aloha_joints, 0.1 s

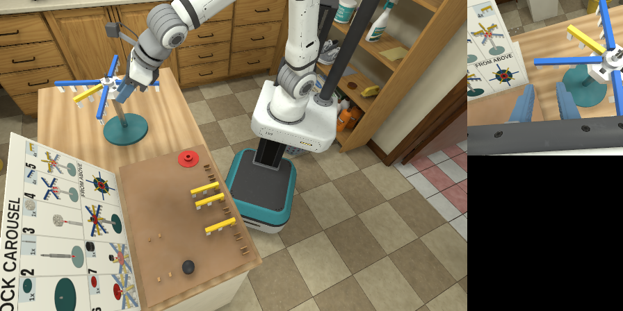R joints 44 11 103 -23 30 -145, 459 -450 1156, 29 -56 -78, -89 -46 0, 30. Torso joints 494. Base. Camera 892 -51 1605, -60 -10 -80, -28 96 9
[0.772, 0.195, 1.804, -0.406, 0.524, -2.538, 0.27, 0.494, 0.000, 0.000, 0.000]

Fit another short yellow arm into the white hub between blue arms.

[0.681, 0.138, 1.912, -0.486, 0.497, -2.419, 0.27, 0.494, 0.000, 0.000, 0.000]
